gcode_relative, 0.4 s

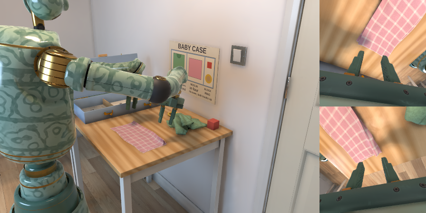R 517 -183 110, -30 0 -95, 89 -36 -28, 41. L 478 70 107, -19 1 -98, -91 -36 18, 40. Base. Camera -112 -1049 592, 53 77 -36, 82 -57 0

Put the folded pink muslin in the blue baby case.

T1 G91 G1 X-0.1 Y13.4 Z-4.7 A-2.8 B-1.1 C-9.8 S45.1
T2 G91 G1 X-23.2 Y-13.7 Z-3.9 A-0.1 B-4.4 C9.6 S43.5
